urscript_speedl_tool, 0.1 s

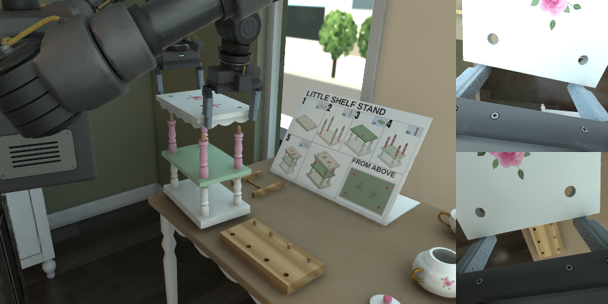R 9 275 862, -6 99 9, 85 0 53, 110. L -129 275 1082, 6 99 -9, -85 0 -53, 110. Base. Camera 567, 0 38 92, 100 -1 0

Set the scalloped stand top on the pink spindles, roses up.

speedl(in_tool([-0.003, -0.002, 0.012, 0.00, 0.00, 0.00]), a=5) # right
rq_move(0) # right
speedl(in_tool([-0.006, 0.003, 0.014, 0.00, 0.00, 0.00]), a=5) # left
rq_move(0) # left
set_base([0.000, 0.000, 0.00])
